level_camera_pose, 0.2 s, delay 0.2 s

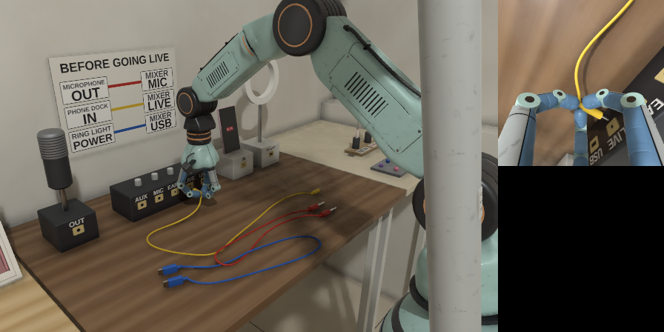R -122 460 922, 0 100 -1, -74 1 68, 8, tips 0 -12 131, 10 5 132, -11 6 132. Base. Camera 493, 0 38 93, 100 0 0
R469615480500600499426501568008t500500500i500500500m500500500 B500500500

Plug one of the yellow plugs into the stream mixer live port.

R470615482502600497426503567000t500506496i490495493m510495493
